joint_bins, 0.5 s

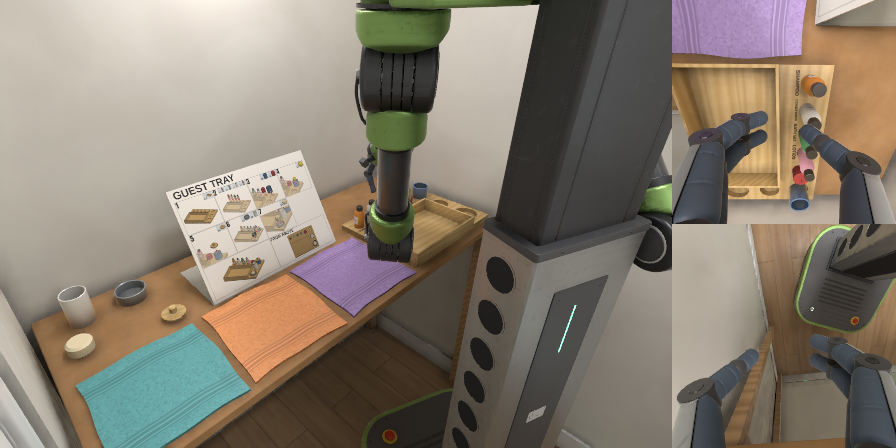R joints 9 -51 133 -38 -65 -108, 167 -297 -13, 0 0 -100, -34 94 0, 55, tips 0 -37 146, 12 36 147, -12 36 147. L joints -33 7 121 -29 -98 -143, 469 35 150, 1 -1 -100, 96 28 0, 35, tips 0 27 145, 12 -26 147, -12 -26 147. Torso joints 638. Base. Camera -519 574 677, 81 -32 -50, -38 -93 -2

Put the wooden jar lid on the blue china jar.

128 128 128 128 128 128 112 128 128 128 128 128 128 128 128 128 172 96 163 133 130 120 72 128 128 128 128 128 128 128 128 128 128 128 128 128
